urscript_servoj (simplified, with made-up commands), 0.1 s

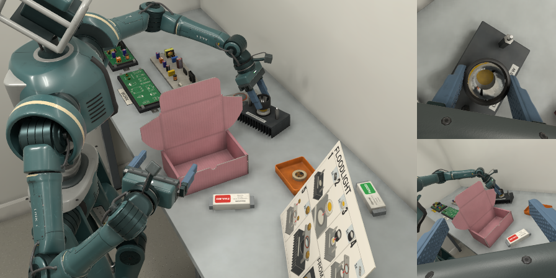R joints 6 46 34 114 -50 90 -36, 349 -296 393, 23 97 -12, 96 -25 -12, 110. L joints 60 66 -74 86 -99 51 -3, 544 384 92, 40 -18 -90, -38 -92 1, 55. Torso joints 489. Base. Camera 584 -1323 1267, -11 78 -61, 99 8 -7
right: servoj([0.1046, 0.7963, 0.6021, 1.9885, -0.8704, 1.5688, -0.6236])
right: rq_move(0)
left: servoj([1.0511, 1.1462, -1.2980, 1.5052, -1.7276, 0.8977, -0.0568])
left: rq_move(128)
set_torso([0.489])
set_base([0.000, 0.000, 0.0000])

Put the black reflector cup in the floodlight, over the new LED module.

left: servoj([1.0448, 1.1362, -1.3004, 1.4945, -1.7326, 0.8908, -0.0561])
left: rq_move(136)
set_base([0.000, 0.000, -0.0001])
